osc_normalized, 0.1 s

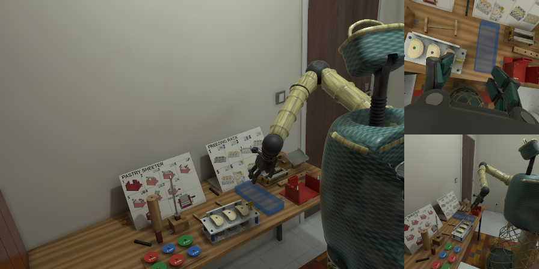R 513 110 275, 46 -5 -89, -9 -100 1, 80. Base. Camera -507 886 1046, 83 -40 -39, -48 -87 -11

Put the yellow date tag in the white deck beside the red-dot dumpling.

done
